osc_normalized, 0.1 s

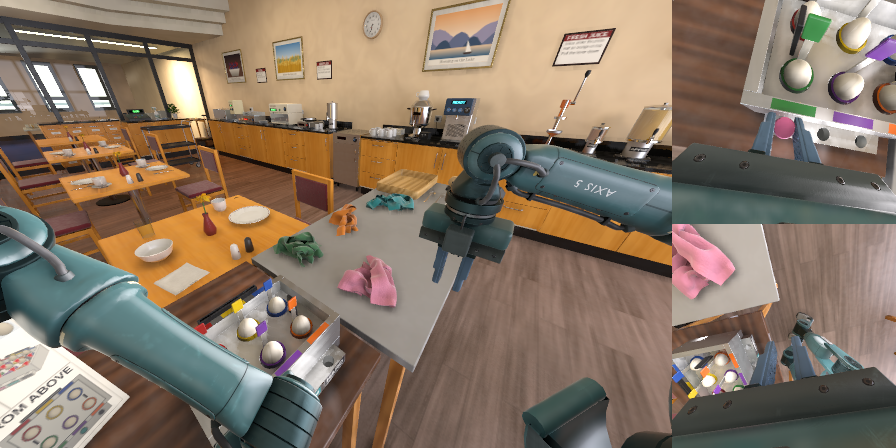R 322 -306 314, -1 1 -100, -84 -54 1, 22. L 311 41 127, 43 26 -87, 52 -85 0, 24. Base. Camera 115 -30 583, 82 -29 -49, -33 -94 0

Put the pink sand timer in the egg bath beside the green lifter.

[0.000, 0.000, 0.000, 0.000, 0.000, 0.000, 0.60, 0.004, -0.010, -0.006, 0.000, 0.000, 0.000, 0.70, 0.000, 0.000, 0.000]
